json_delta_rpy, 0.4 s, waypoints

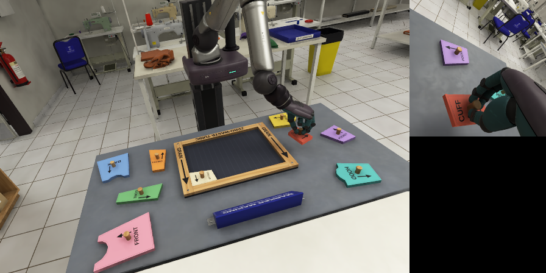R 527 215 932, 6 7 -100, 33 94 8, 6, tips 15 37 124, 24 59 125, 6 57 125, -10 42 57, -22 42 52. Base. Camera 1116 -211 1431, -80 11 -59, 22 97 -12

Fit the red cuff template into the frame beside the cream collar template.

{"arm": {"position": {"x": -6.9, "y": -106.3, "z": 7.1}, "rotation": {"roll": 0.1, "pitch": 0.0, "yaw": -30.3}, "grip": 0.00, "thumb": {"thumb_x": 0.0, "thumb_y": 6.0, "thumb_z": -2.0}, "index": {"index_x": -1.4, "index_y": -3.2, "index_z": -1.0}, "middle": {"middle_x": -0.1, "middle_y": -2.9, "middle_z": -1.2}, "ring": {"ring_x": 0.1, "ring_y": 1.5, "ring_z": -0.7}, "little": {"little_x": 0.3, "little_y": 0.0, "little_z": -0.2}}}
